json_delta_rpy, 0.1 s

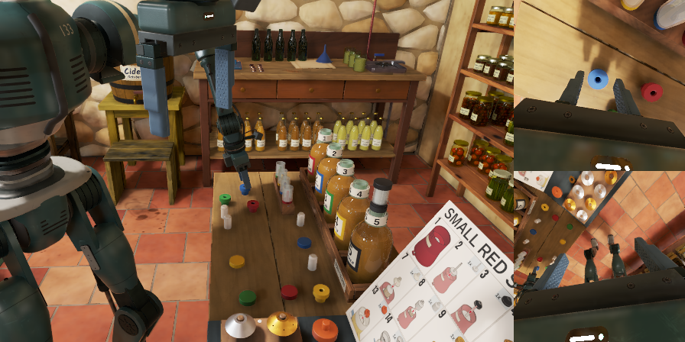R 526 -69 508, 0 0 -100, 0 -100 0, 110. L 224 537 49, 17 19 -97, 74 -68 0, 49. Base. Camera 813 -419 655, -44 77 -45, 86 51 3

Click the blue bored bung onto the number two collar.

{"left": {"position": {"x": -0.8, "y": -0.3, "z": -5.9}}}
